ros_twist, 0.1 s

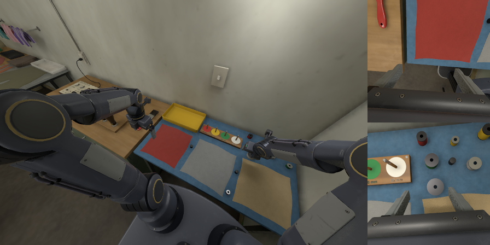R 510 -148 910, 42 0 -91, 1 -100 0, 82. L 282 396 1027, 0 0 -100, 0 -100 0, 110. Base. Camera 41 37 1541, 58 31 -76, 47 -88 0

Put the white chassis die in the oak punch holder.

right_twist: {linear: {x: 0.032, y: -0.046, z: -0.033}, angular: {x: 0.00, y: 0.00, z: 0.00}}
right_gripper: {position: 0.072}
left_twist: {linear: {x: 0.000, y: -0.004, z: 0.001}, angular: {x: 0.00, y: 0.00, z: 0.00}}
left_gripper: {position: 0.110}
cmd_vel: {linear: {x: 0.000, y: 0.000}, angular: {z: 0.00}}
